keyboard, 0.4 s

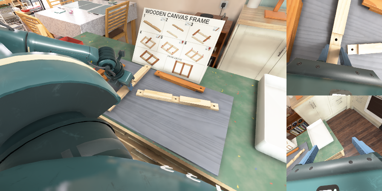R 487 50 -128, 57 65 51, 63 6 -78, 110. L -76 436 485, 22 91 35, 87 -1 -50, 33. Base. Head 51 46. Camera 1337, 0 72 70, 100 0 0

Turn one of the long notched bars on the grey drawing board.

L> a1 r26 s10 e9 x33
